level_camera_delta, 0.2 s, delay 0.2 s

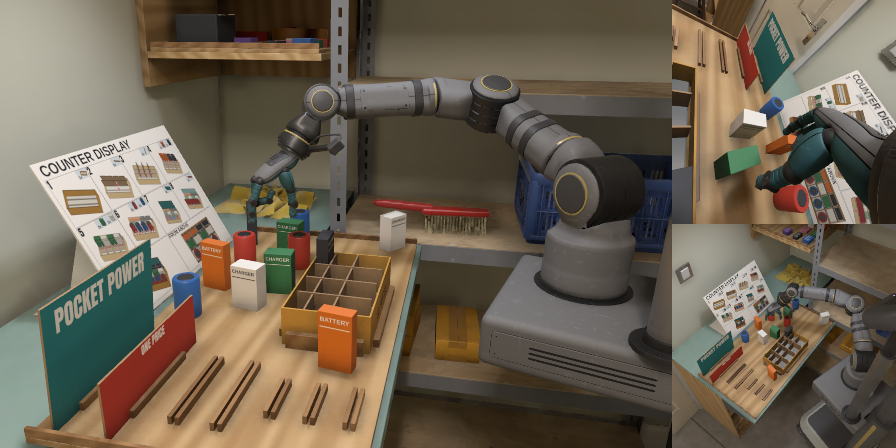R -112 308 967, 1 100 -1, -88 0 -48, 45, tips 12 0 105, 13 78 106, 6 36 62. Base. Camera 461, 0 32 95, 100 -1 0

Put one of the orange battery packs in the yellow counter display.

R435517502487566498499i500500500m500500499 B500500500
